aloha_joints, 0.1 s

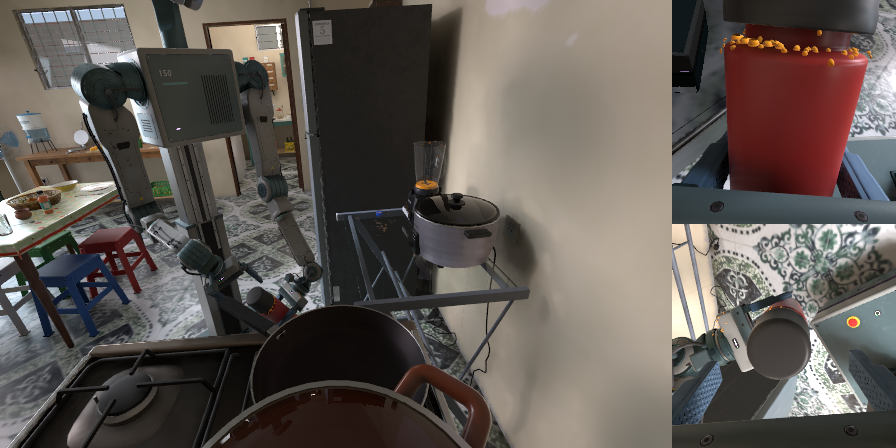R joints -12 -3 101 29 -86 -153, 382 -114 831, 7 52 -85, -47 -74 -49, 110. L joints 14 -8 31 -131 69 -123, 383 -21 658, -21 -78 -58, -98 18 11, 74. Torso joints 939. Camera 1173 -497 1422, -63 65 -42, 74 67 -6
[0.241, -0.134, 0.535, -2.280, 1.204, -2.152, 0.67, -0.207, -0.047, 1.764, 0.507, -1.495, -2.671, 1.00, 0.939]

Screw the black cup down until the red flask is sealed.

[0.253, -0.140, 0.519, -2.304, 1.207, -2.166, 0.58, -0.188, -0.055, 1.724, 0.509, -1.521, -2.701, 1.00, 0.939]
